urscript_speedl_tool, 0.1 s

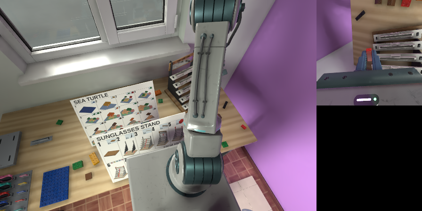R 305 636 601, 28 95 14, -84 31 -44, 12. Base. Head -14 57. Camera 871, 0 84 54, 100 0 0

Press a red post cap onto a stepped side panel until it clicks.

speedl(in_tool([-0.203, -0.030, -0.126, 0.27, -0.06, -0.10]), a=5)
rq_move(255)
set_base([0.000, 0.000, 0.00])
set_head([0.00, 0.00])
